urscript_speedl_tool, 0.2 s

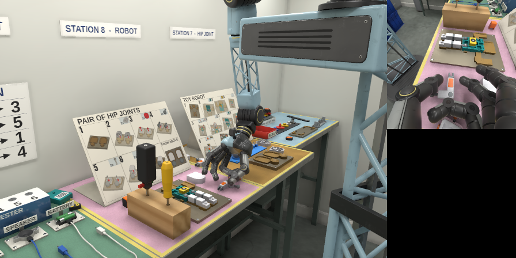R 115 467 1041, -41 68 -60, -83 0 56, 36, tips 0 -31 176, 30 64 179, 0 28 178, -30 -25 119. Camera 510, 0 27 96, 100 -1 0

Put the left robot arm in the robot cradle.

speedl(in_tool([-0.033, 0.002, 0.032, 0.00, 0.00, 0.00]), a=5)
rq_move(195)
set_thumb([0.000, 0.000, 0.000])
set_index([0.000, -0.005, -0.001])
set_middle([0.000, 0.000, 0.000])
set_ring([0.000, 0.000, 0.000])
